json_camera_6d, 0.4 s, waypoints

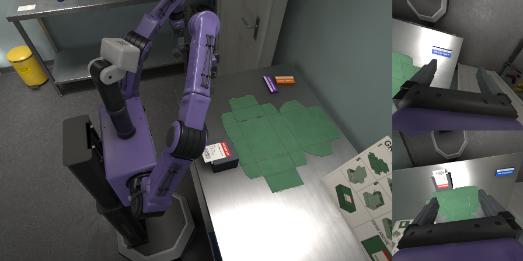R 32 -174 904, 4 61 79, -29 -75 59, 94. L -86 -426 1223, 2 61 80, -30 -75 58, 94. Base. Camera 1891, -2 -61 -80
{"right": {"position": [0.032, -0.174, 0.904], "rotation": [-0.955, 0.258, -0.146, -0.293, -0.752, 0.590], "gripper": 0.094}, "left": {"position": [-0.086, -0.426, 1.223], "rotation": [-0.952, 0.255, -0.167, -0.304, -0.754, 0.583], "gripper": 0.094}, "base": [0.000, 0.000, 0.000]}

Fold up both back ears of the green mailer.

{"right": {"position": [0.138, -0.162, 0.926], "rotation": [-0.913, 0.319, 0.253, -0.068, -0.732, 0.678], "gripper": 0.094}, "left": {"position": [-0.086, -0.426, 1.223], "rotation": [-0.952, 0.256, -0.166, -0.304, -0.754, 0.582], "gripper": 0.094}, "base": [0.000, 0.000, 0.001]}
